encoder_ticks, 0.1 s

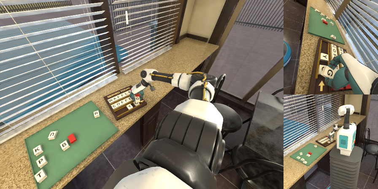R joints -12 74 89 105 -54 -59, 369 -508 62, 0 -1 -100, 72 70 -1, 29, tips 14 25 124, 23 69 125, 6 69 125, -10 43 56, -22 42 51. Torso joints 442. Base. Head -56 46. Camera 36 -73 676, 39 -57 -72, -83 -56 0
1906,2885,3060,3242,1437,1377,29,14,25,124,23,69,125,6,69,125,-10,43,56,-22,42,51,442,0,0,2048,1411,2570

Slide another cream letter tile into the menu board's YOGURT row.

2062,2795,2907,3210,1180,1144,14,16,41,120,22,61,123,6,62,123,-11,42,56,-21,42,51,442,0,0,2048,1412,2569
